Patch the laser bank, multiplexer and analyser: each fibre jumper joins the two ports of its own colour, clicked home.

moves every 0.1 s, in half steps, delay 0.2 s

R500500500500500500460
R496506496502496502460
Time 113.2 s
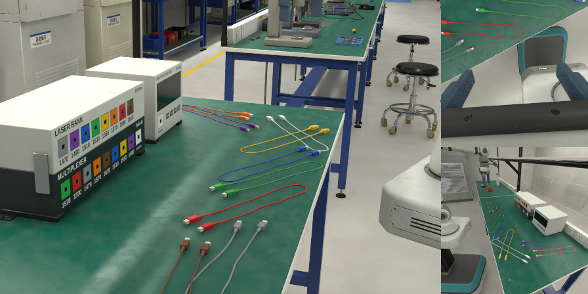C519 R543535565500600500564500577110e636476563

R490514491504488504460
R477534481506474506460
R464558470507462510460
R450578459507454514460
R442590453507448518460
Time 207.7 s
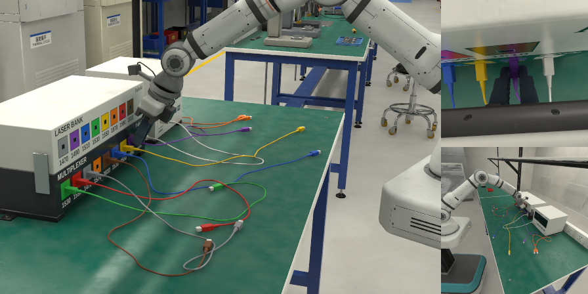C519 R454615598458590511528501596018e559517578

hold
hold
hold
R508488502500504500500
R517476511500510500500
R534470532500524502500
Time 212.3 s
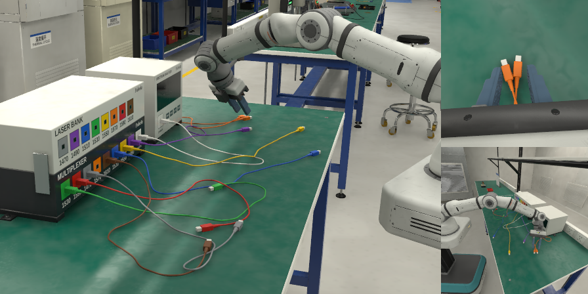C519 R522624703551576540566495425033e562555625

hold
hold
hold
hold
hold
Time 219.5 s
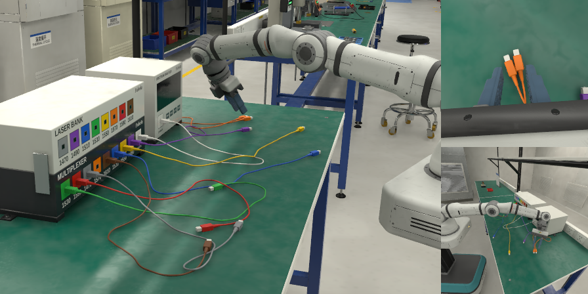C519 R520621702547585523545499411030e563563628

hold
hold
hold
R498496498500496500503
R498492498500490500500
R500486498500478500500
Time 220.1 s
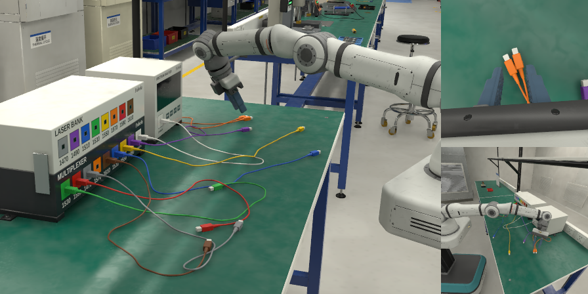C519 R520620702546586522542500409030e563562628

R498484498500466500500
R498486496500454500500
R498492496500444502500
R500498496500448502500
R500504498500458500500
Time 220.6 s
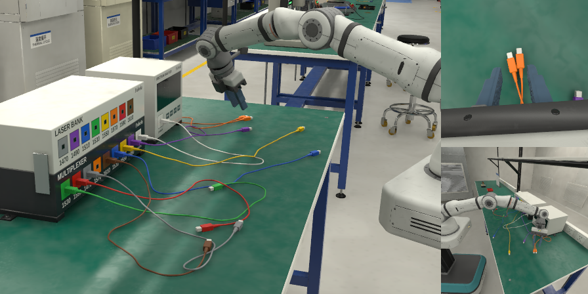C519 R519618701537586534568500426033e567539623

R500512500500470500500
R502514502500484500500
R502508502500494500500
hold
hold
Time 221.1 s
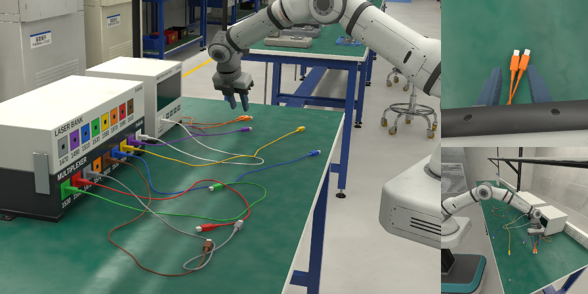C519 R519620701525586544586500449033e570532621

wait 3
R502500500
hold
hold
R500500500
hold
R502502502500500500494
R506506508
R509514515498500500500
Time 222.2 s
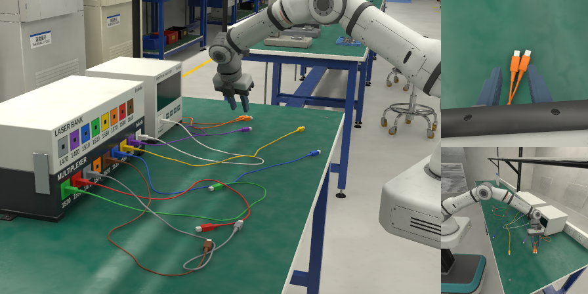C519 R519620701525586544586500450033e570532621

R509526515
R505534510
R502526506
R502518502
R502518502500500502473
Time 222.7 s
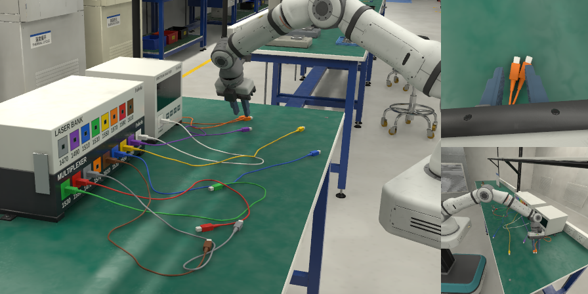C519 R521625704525587543586500449028e570535624

hold
hold
hold
hold
hold
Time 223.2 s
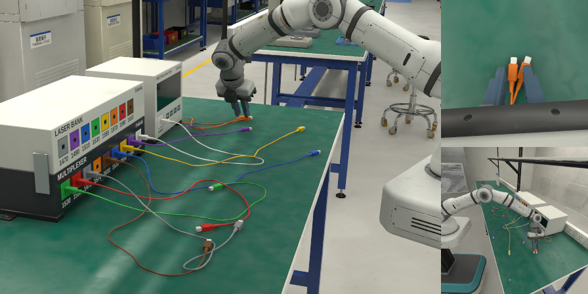C519 R521625704525587543586500450014e570535624

hold
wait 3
R502510502
R502500502
R502480500
R502460500
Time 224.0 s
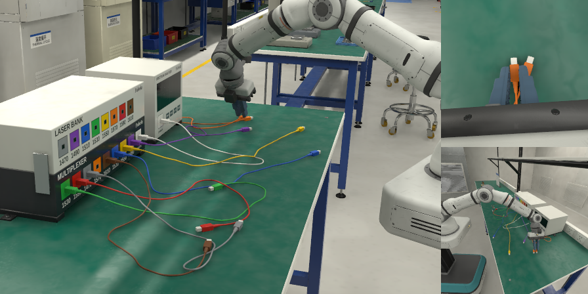C519 R521625704525587543586501450012e570535624

R502450500
R500456500
R500468500
R500480500
R500492500
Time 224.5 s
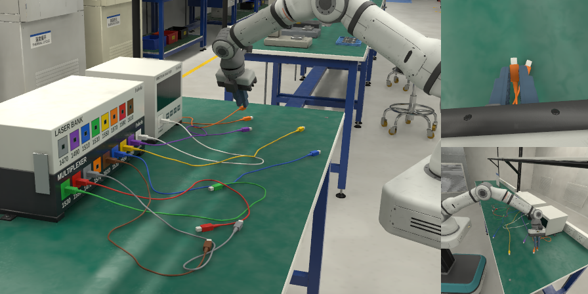C519 R521616704525587543586500449012e572530622

R500498500
hold
hold
R518502509500502498500
R537506522
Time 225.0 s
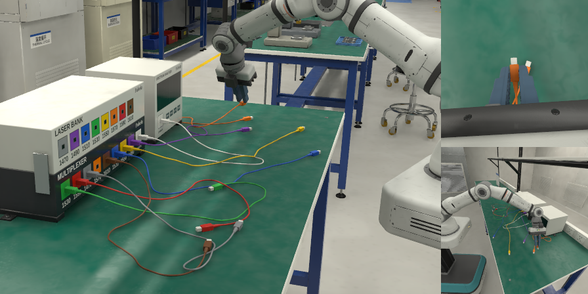C519 R521614704525587543586501449012e572530622

R560516535
R574526542502500500500
R564536537502502500500
R545542526
R523538513
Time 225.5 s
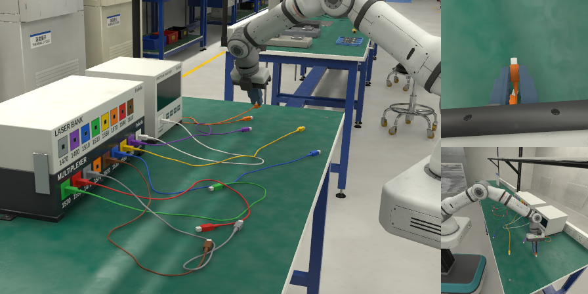C519 R536619713526586543586500448012e578528627

R510526505
R502512500
hold
hold
R500500500500500500519
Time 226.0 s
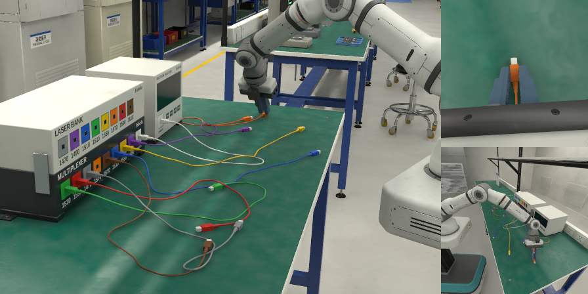C519 R539625715526586543585500448012e579531629

hold
hold
hold
hold
hold
R498494496
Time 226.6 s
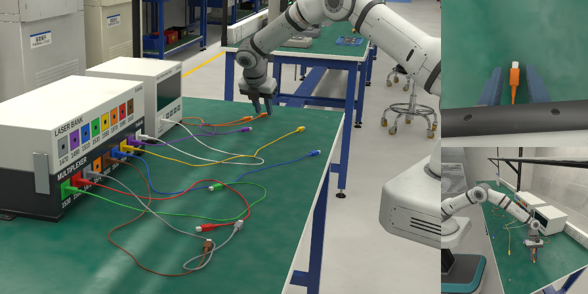C519 R539625715526586543585500448031e579531629

R496482492
R493474488
R489474483
R491482485
hold
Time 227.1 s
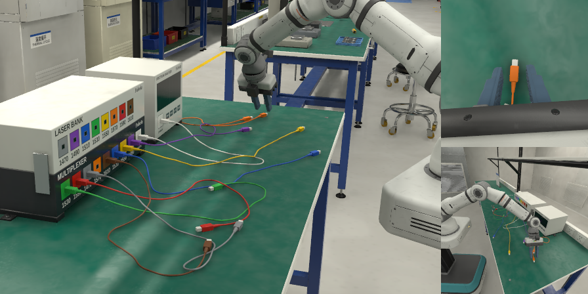C519 R538621713526586543585500448031e579528627

hold
hold
hold
R502504502500510500500
R504512506500518500500
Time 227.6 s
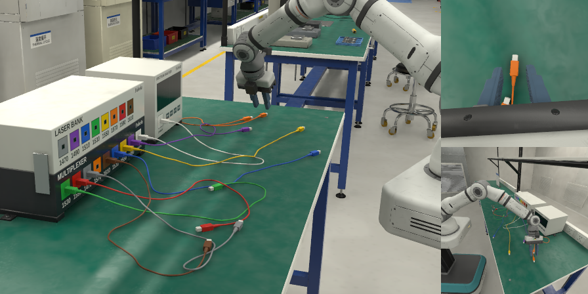C519 R537620712526586543585500448031e579527627

R502524508500520500500
R502532508500516500500
R502528504500510500500
R502518500
R502508500
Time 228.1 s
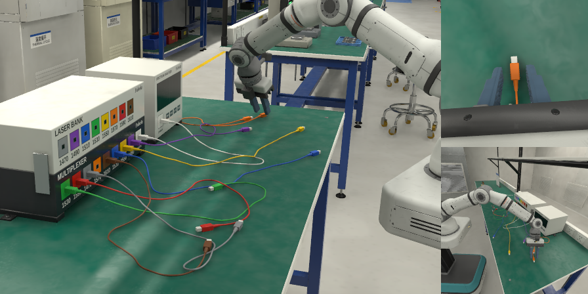C519 R538626713532586539577500436031e576535630

hold
R500500500
R500498498500500500470
hold
hold
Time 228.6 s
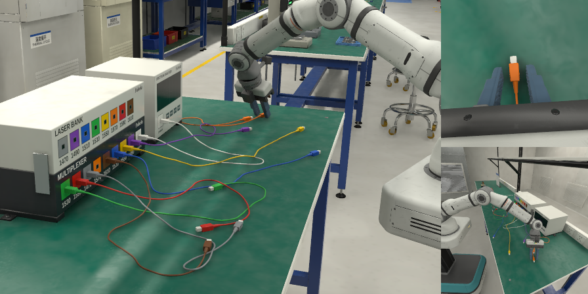C519 R538627713532586539577500436031e576536630

hold
hold
hold
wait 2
R498486498500496500500
R496468494500492500500
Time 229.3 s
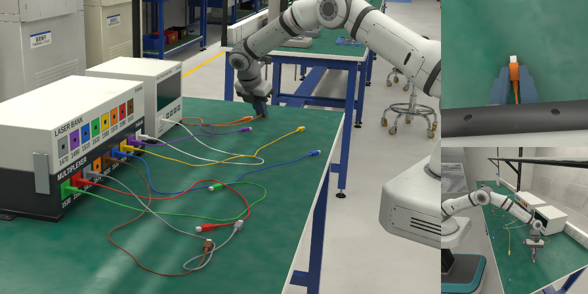C519 R538627713532586539577500436012e576535630

R487448473500484500500
R477438451500474500500
R462440424500466500500
R455448405500462500500
R450460395498460500500
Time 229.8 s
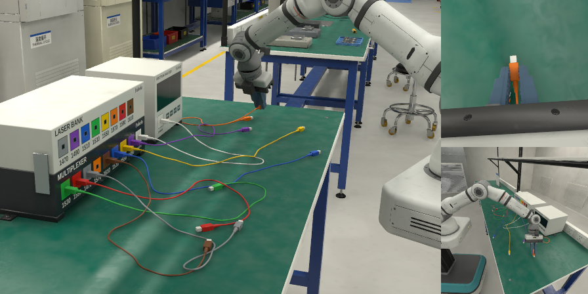C519 R534616706526586544586500449012e578521621

R448470391498462500500
R446478391498462500500
R446482391500462500500
R448486391500464500500
R446488391498464500500
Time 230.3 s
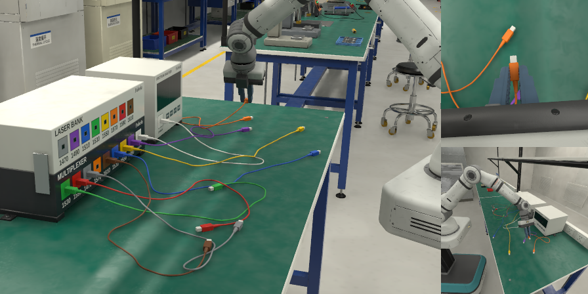C519 R520607677509586550599500483012e579505602

R446492389498464500500
R446492389498464500500
R446492389500464502500
R446494391500462500500
R446496391498464500500
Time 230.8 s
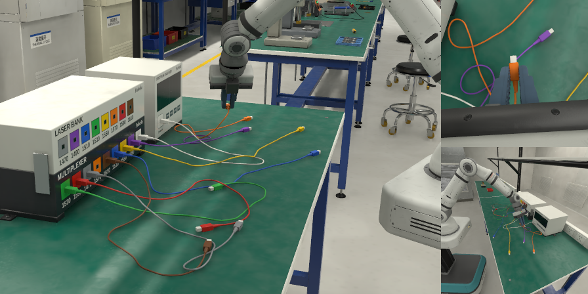C519 R506605647492586550599500517012e580499587

R446496389498464500500
R446496389500464500500
R446496389500464500500
R446498391498464500500
R444498393498464502500
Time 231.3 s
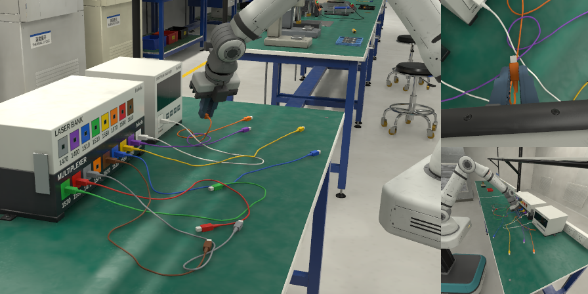C519 R491603617476586544587499549012e578497575

R444500391500464502500
R442502391500464500500
R440504393500464500500
R440506395498464500500
R437510397498464500500
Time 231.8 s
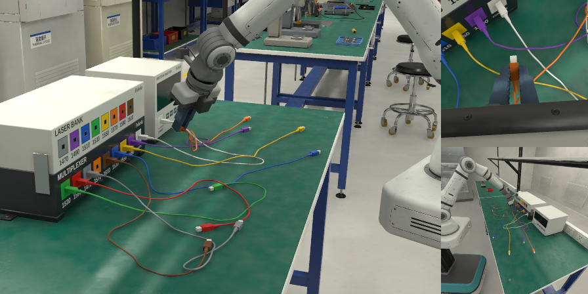C519 R476604587462587533566499576012e573500564

R431514400500464502500
R427520408500466502500
R426526420498470500500
R433534444498478500500
R442536467500486502500
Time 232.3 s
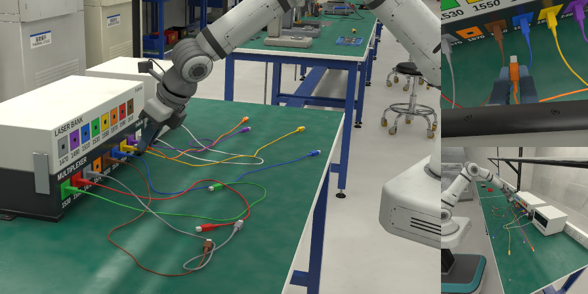C519 R458607560454587519538500593012e563511556

R459528486500492502500
R476518499
R490508505
hold
hold
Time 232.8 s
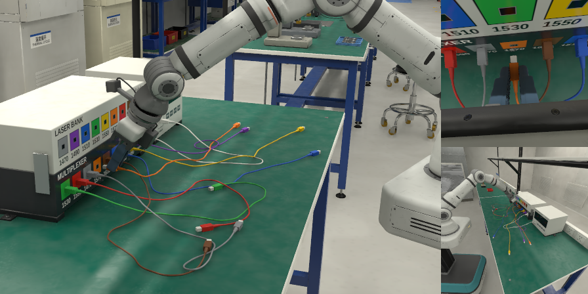C519 R446615554452587514529500596012e555520554

hold
R496498502
R492498502500498500500
R492500504
R492500504
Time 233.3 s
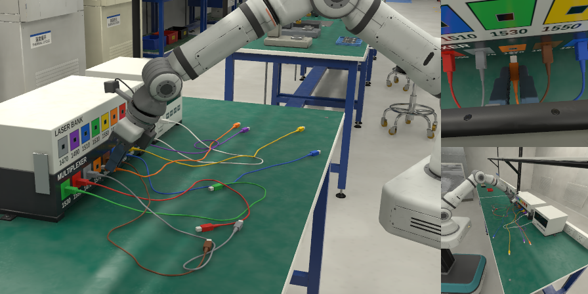C519 R445615554452587514528500596012e555521555

R492500504
R490500503
R490500503
R488500503
R484500505
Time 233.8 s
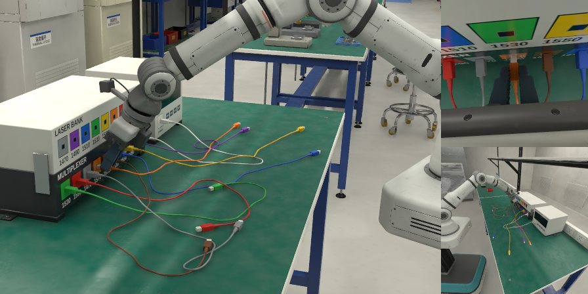C519 R443615555452587514528500596012e553523555

R480500507
R478502507
R476502509
R478502507
R484502505
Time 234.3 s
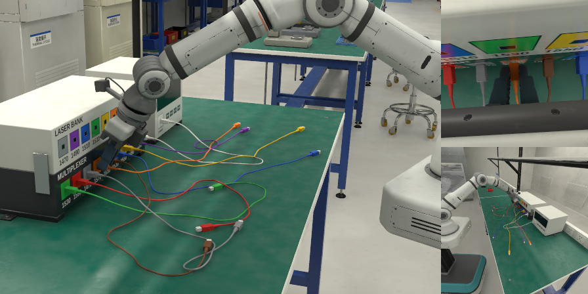C519 R441615555454588514528500596012e552526556

R490502503
R496500502
R500500500
R502498500
hold
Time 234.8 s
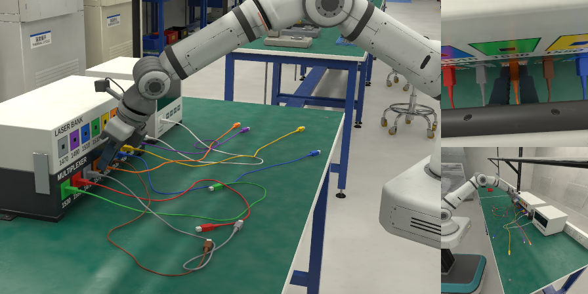C519 R441615555452587514528500596012e552524555

hold
R502498500500500500517
hold
hold
hold
hold
